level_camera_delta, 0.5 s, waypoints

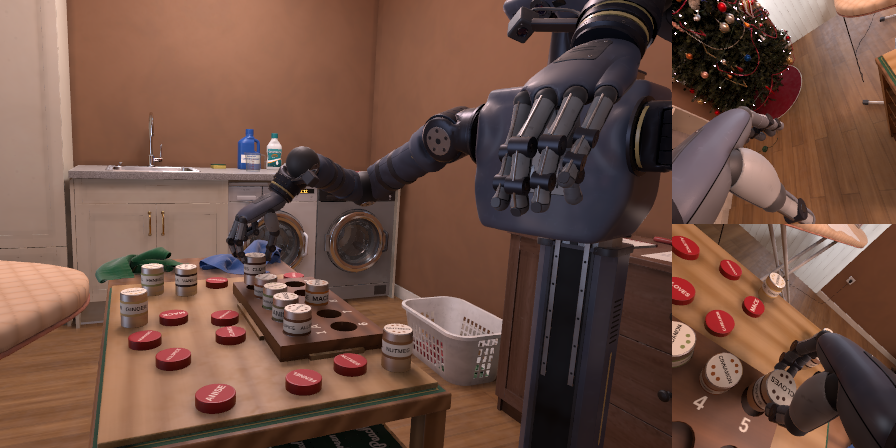R -160 231 995, 0 100 -1, -92 -1 -40, 36, tips 15 20 124, 24 72 126, 6 72 125, -10 42 56, -22 42 51. L 182 33 421, 0 100 0, 76 0 65, 96, tips 15 12 123, 21 -106 124, 4 -106 125, -13 -107 122, -28 -104 102. Base. Camera 334, 1 16 99, 100 -4 0

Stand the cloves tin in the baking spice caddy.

R506505502500500499485t504542483i497476493m499478492r500500500l500500500 L500500500 B500500500
